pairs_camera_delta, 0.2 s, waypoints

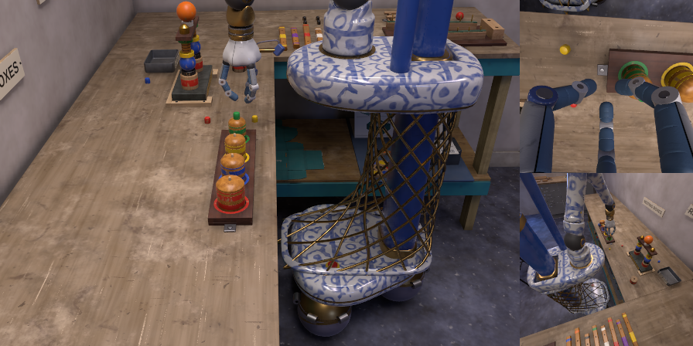R -41 -195 1318, 2 84 55, -46 49 -74, 26, tips 0 -22 146, 18 10 145, -18 10 146. Base. Camera 1517, -2 -83 -55

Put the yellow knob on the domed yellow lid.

position x=+14 y=+2 z=+51 rotation rx=-0.1 ry=-2.2 rz=-2.1 grip=+4 thumb thumb_x=+0 thumb_y=-2 thumb_z=+1 index index_x=+2 index_y=+2 index_z=+1 middle middle_x=-2 middle_y=+1 middle_z=+1
